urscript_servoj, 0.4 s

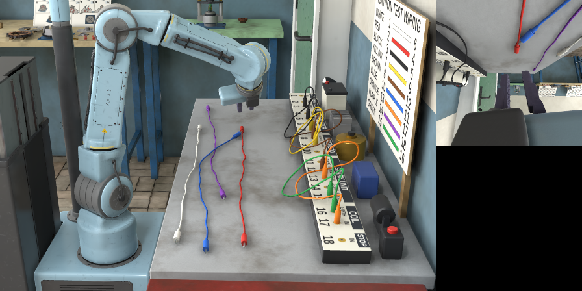R joints -53 4 -42 111 23 78 47, 422 207 94, 0 62 -78, -97 -19 -14, 20. Torso joints 276. Base. Camera 412 -1302 597, -5 92 -38, 100 4 -1
servoj([-0.9251, 0.0731, -0.7311, 1.9315, 0.4094, 1.3530, 0.8118])
rq_move(184)
set_torso([0.276])
set_base([0.000, 0.000, 0.0000])

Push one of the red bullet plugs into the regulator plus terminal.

servoj([-0.8776, 0.1134, -0.7392, 2.0618, 0.6413, 1.3449, 0.7653])
set_base([0.000, 0.000, 0.0001])
